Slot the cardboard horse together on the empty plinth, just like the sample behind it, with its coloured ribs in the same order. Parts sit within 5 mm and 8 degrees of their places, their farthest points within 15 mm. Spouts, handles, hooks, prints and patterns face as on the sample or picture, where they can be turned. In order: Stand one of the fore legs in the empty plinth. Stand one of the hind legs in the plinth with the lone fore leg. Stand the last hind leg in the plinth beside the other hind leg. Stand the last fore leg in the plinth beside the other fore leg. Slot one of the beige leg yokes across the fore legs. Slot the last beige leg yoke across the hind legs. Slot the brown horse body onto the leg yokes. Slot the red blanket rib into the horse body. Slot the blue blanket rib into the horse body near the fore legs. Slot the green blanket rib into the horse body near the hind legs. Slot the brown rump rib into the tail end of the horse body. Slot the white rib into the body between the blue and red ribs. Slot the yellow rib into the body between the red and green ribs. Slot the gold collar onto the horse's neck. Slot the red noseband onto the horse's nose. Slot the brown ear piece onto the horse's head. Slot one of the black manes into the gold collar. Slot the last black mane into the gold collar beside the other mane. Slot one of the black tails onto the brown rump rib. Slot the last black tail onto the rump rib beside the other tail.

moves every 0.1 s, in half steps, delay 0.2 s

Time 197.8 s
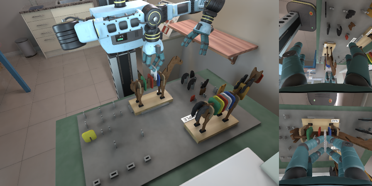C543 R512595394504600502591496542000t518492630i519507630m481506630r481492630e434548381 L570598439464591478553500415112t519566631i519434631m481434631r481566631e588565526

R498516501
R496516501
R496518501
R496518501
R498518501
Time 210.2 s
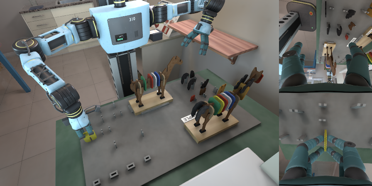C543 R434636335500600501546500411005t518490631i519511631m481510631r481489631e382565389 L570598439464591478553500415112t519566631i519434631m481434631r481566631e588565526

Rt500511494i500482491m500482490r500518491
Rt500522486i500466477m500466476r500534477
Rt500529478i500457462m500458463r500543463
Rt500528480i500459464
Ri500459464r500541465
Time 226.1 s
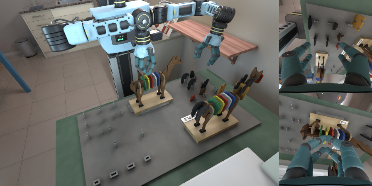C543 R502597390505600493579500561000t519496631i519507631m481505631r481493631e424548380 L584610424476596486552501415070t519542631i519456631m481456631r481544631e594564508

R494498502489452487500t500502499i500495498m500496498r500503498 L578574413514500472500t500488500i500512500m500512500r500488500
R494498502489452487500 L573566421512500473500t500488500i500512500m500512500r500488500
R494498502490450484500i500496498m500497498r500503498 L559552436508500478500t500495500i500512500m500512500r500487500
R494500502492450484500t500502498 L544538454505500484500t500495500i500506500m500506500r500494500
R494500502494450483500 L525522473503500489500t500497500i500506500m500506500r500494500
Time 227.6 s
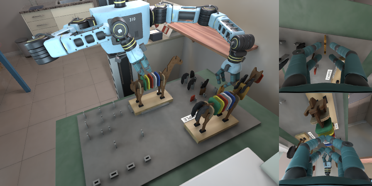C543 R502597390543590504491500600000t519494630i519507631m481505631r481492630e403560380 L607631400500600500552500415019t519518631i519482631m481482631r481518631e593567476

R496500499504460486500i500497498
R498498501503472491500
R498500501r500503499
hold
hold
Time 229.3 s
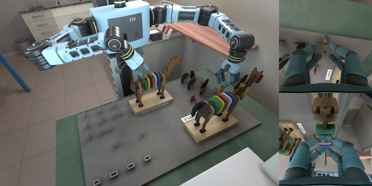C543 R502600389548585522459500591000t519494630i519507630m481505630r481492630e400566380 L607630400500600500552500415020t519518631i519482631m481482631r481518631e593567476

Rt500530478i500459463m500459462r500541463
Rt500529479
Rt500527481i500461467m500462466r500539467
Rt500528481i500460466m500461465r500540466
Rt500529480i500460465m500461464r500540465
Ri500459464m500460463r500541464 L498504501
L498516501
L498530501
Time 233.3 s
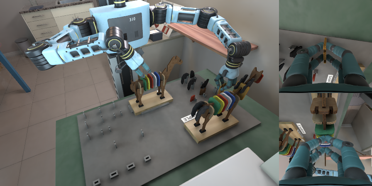C543 R502600390548585521459500591000t518496629i519505629m481503629r481494629e400566380 L607637401500600500552500415000t519506629i519492631m481492631r481507630e593570475

L488386502502506499500
L477382499500514500500
L465382501501522502500
L448386501501532502500e496456495
L433392501503540501500t500473482m500542463e494460496
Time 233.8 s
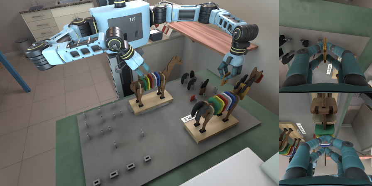C543 R502600390548585521459500591000t518496629i519505629m481503629r481494629e400566380 L606618401500600500549500413000t519506629i519492631m481492631r481507630e594564476

L422406501503546501500
L417420503503550501500
L414434501503552501500
L414444501503554501500
L413448500503554501500
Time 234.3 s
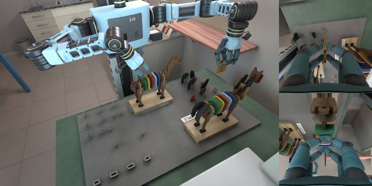C543 R502600390548585521459500591000t518496629i519505629m481503629r481494629e400566380 L594598401500600500525500403000t519506630i519492631m481492631r481507630e593557476

L414452501503554501500
L412452502503554501500
L412452502502554499500
L412452502502554499500e485474473
L414452501500554500500e481460475
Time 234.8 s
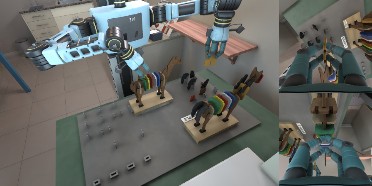C543 R502600390548585522459500591000t518496629i519505629m481503629r481494629e400566380 L578588401500600502489502401000t519506630i519492631m481492631r481507630e591553472

L414452501501554502500e476446479
L414454501503554501500e473448477
L414452501503552501500e470450474
L412452502503554501500e466448474
L412454502502554499500e465454472
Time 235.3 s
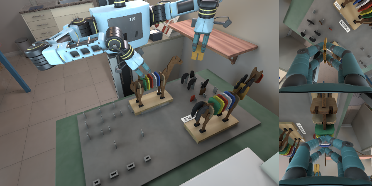C543 R502600390548585521459500591000t518496629i519505629m481503629r481494629e400566380 L561578401501600502454502411000t519506630i519492631m481492631r481507630e588545468

L415458503502554499500e462452475
L415464503502552499500e462456475
L415474503501552502500e463464472
L417496503501552502500
L420520501500550500500
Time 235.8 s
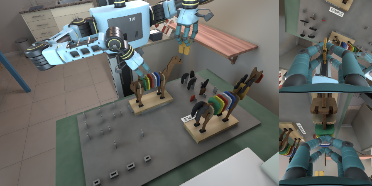C543 R502600390548585522459500591000t518496629i519505629m481503629r481494629e400566380 L544570401503600503426504433000t519506630i519492631m481492631r481507630e581536462

L435552501500540500500
L454572501500528500500
L473576501t500474482i500542461m500542462r500460465
L488566502
L496542501
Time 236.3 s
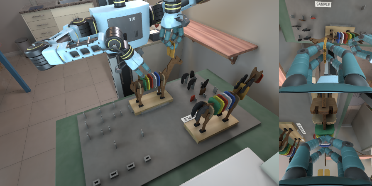C543 R501600390548585522459500591000t518496629i519505629m481503629r481494629e400566380 L530574401504600502409504459000t519506630i519492631m481492631r481507630e576535457

L499522503
L499508503500502500500
hold
hold
hold
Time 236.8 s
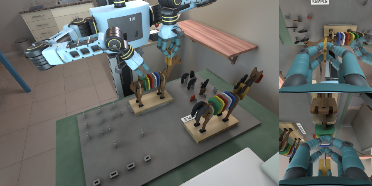C543 R501600390548585522459500591000t518496629i519505629m481503629r481494629e400566380 L529583401504600502408504461000t519506630i519492630m481492630r481507630e578538456

hold
hold
L500500500
L502500499
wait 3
L499504503500496500500
L495506504
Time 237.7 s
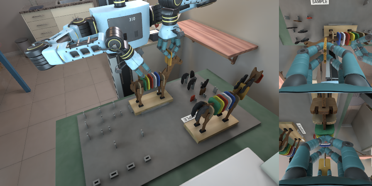C543 R501600390548585522459500591000t518496629i519505629m481503629r481494629e400566380 L529583401504600502408504462000t519506630i519492630m481492630r481507630e578538456

L495506504501494502500
hold
L498502501
L500500500500500500500
hold
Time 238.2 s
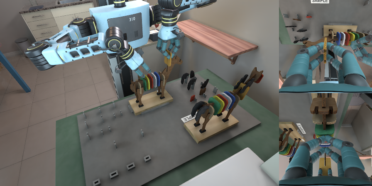C543 R501600390548585522459500591000t518496629i519505629m481503629r481494629e400566380 L528584401503600503409504459000t519506630i519492630m481492630r481507630e578539456

hold
L499500503
L499506503
L499510503501502497500
L499514503
L498514501
L498516501
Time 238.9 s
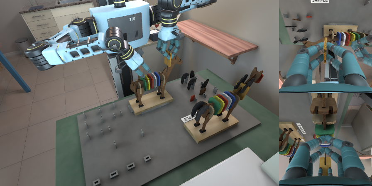C543 R501600390548585522459500591000t518496629i519505629m481503629r481494629e400566380 L528585401503600503408504460000t519506630i519492630m481492630r481507630e578539456

L500516500
L500520500
L500524500
L501526502
L501526502
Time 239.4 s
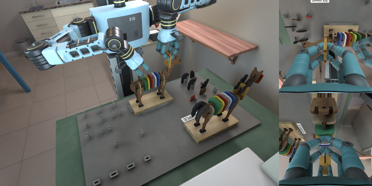C543 R501600390548585521459500591000t518496629i519505629m481503629r481494629e400566380 L528587401504600503408505460000t519507630i519492630m481492630r481507630e578540455

L501524502t500474483m500542461e503504501
L500524500e503504501
L500524500e503504501
L500524500
L500524500
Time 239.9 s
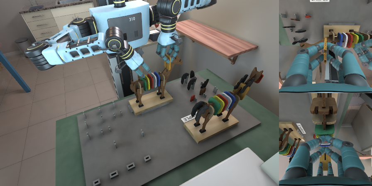C543 R501600390548585521459500591000t518496629i519505629m481503629r481494629e400566380 L528590401504600503408505460000t519507630i519492630m481493630r481507630e578540455

L500524500
L501524502
L501524502
L501526502
L500526500
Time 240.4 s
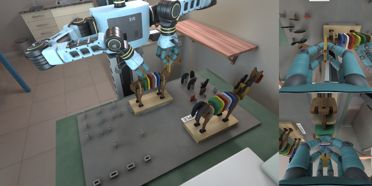C543 R501600390548585521459500591000t518496629i519505629m481503629r481494629e400566380 L528593401504600503408505460000t519507630i519492630m481493630r481507630e578541455

L500526500
L500524500
L501524502
L501524502
L501526502
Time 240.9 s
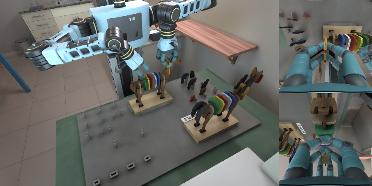C543 R501600390548585521459500591000t518496629i519505629m481503629r481494629e400566380 L528596401504600503408505460000t519507630i519492630m481493630r481507630e579542454

L501526502
L500526500
L500524500
L500524500
L500524500
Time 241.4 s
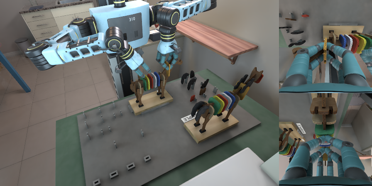C543 R501600390548585521459500591000t518496629i519505629m481503629r481494629e400566380 L528599401504600503408505460000t519507630i519492630m481493630r481507630e579544454

L500524500
L500524500
L499526503
L499526503501500502500
hold
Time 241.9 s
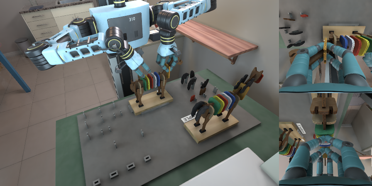C543 R501600390548585521459500591000t518496629i519505629m481503629r481494629e400566380 L528602401504600503408505460000t519507630i519492630m481493630r481507630e579545454

Lt500472480i500541464m500541464r500459464
R500500500 L500500500
hold
hold
hold
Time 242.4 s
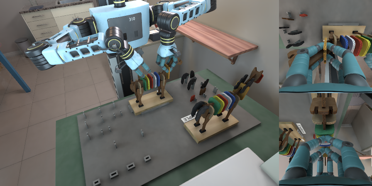C543 R501600390548585521459500591000t518496629i519505629m481503629r481494629e400566380 L528603401503600503408504461000t519506629i519492630m481492630r481507630e580546454

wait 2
Rm500461463r500540464 Lt500482489i500529481m500529481r500472481
Rt501525483i500463470m500465470r500536471 Lt500497499i500505498m500505498r500495498
Rt501519488i500470478m500471478r500529479 Lt500502500i500498500m500498500r500502500
Rt500514492i500478486m500479486r500521486 Lt500504500i500496500m500496500r500504500
Rt500512494i500480489m500482489r500519489 Lr500504500
Rt500523485i500466473m500467473r500533474
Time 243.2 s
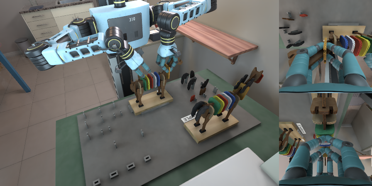C543 R501600390548585522459500591000t519496629i519505629m481503629r481494629e400566380 L528603401503600503408504461002t519508630i519490631m481491631r481508631e580545454

Rt500525483i500464471m500465471r500535472 Li500498500m500498500r500503500
Ri500463470m500464470r500536471 Lt500502501m500498500
Rt500526483r500536471 Lt500503501i500498500m500498500r500502500
Rt500526482i500462468m500463468r500537469 Lt500503501m500498500r500502500
Rt500527481i500461467m500463467r500538468
Rt500528481i500460466m500461466r500539467 Lt500502501
Rt500529480i500459465m500461465r500540466 Li500499501
